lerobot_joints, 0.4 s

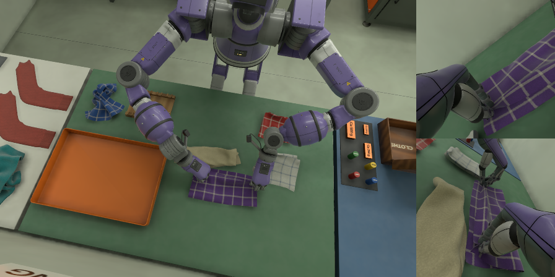R joints 98 39 -85 85 94 -47 -32, 551 -71 24, 0 0 -100, 33 94 0, 0, tips 14 42 125, 21 53 126, 4 47 125, -13 47 122. L joints 111 47 -111 112 21 -58 92, 556 146 26, 18 -1 -98, -98 5 -18, 0, tips 15 -37 125, 22 -50 126, 4 -51 126, -13 -47 122. Torso joints 400. Base. Camera 780 -17 971, -37 -5 -93, -19 98 2
{"right_j1.pos": 98.3, "right_j2.pos": 38.5, "right_j3.pos": -85.3, "right_j4.pos": 85.4, "right_j5.pos": 93.5, "right_j6.pos": -47.4, "right_j7.pos": -31.7, "right_grip.pos": 0, "right_thumb_x.pos": 14.4, "right_thumb_y.pos": 41.7, "right_thumb_z.pos": 125.1, "right_index_x.pos": 21.4, "right_index_y.pos": 53.1, "right_index_z.pos": 126.0, "right_middle_x.pos": 4.3, "right_middle_y.pos": 46.7, "right_middle_z.pos": 125.1, "right_ring_x.pos": -12.9, "right_ring_y.pos": 46.7, "right_ring_z.pos": 121.7, "left_j1.pos": 110.6, "left_j2.pos": 47.1, "left_j3.pos": -111.4, "left_j4.pos": 112.0, "left_j5.pos": 21.0, "left_j6.pos": -57.8, "left_j7.pos": 92.5, "left_grip.pos": 0, "left_thumb_x.pos": 15.0, "left_thumb_y.pos": -36.7, "left_thumb_z.pos": 124.8, "left_index_x.pos": 21.6, "left_index_y.pos": -49.9, "left_index_z.pos": 125.5, "left_middle_x.pos": 4.4, "left_middle_y.pos": -50.5, "left_middle_z.pos": 125.6, "left_ring_x.pos": -12.7, "left_ring_y.pos": -47.1, "left_ring_z.pos": 121.7, "t1.pos": 399.7, "forward.pos": 0.0, "left.pos": 0.0, "turn_left.pos": 0.0}

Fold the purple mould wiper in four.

{"right_j1.pos": 98.2, "right_j2.pos": 39.8, "right_j3.pos": -85.4, "right_j4.pos": 87.6, "right_j5.pos": 93.3, "right_j6.pos": -47.5, "right_j7.pos": -31.8, "right_grip.pos": 0, "right_thumb_x.pos": 16.2, "right_thumb_y.pos": 52.9, "right_thumb_z.pos": 121.5, "right_index_x.pos": 20.7, "right_index_y.pos": 46.0, "right_index_z.pos": 124.0, "right_middle_x.pos": 4.5, "right_middle_y.pos": 44.0, "right_middle_z.pos": 123.7, "right_ring_x.pos": -12.9, "right_ring_y.pos": 46.6, "right_ring_z.pos": 121.7, "left_j1.pos": 111.5, "left_j2.pos": 48.3, "left_j3.pos": -113.0, "left_j4.pos": 115.1, "left_j5.pos": 19.7, "left_j6.pos": -59.1, "left_j7.pos": 94.3, "left_grip.pos": 0, "left_thumb_x.pos": 15.8, "left_thumb_y.pos": -48.5, "left_thumb_z.pos": 121.2, "left_index_x.pos": 20.5, "left_index_y.pos": -42.6, "left_index_z.pos": 122.8, "left_middle_x.pos": 4.6, "left_middle_y.pos": -46.8, "left_middle_z.pos": 123.8, "left_ring_x.pos": -12.7, "left_ring_y.pos": -47.8, "left_ring_z.pos": 121.7, "t1.pos": 398.4, "forward.pos": 0.0, "left.pos": 0.0, "turn_left.pos": 0.0}
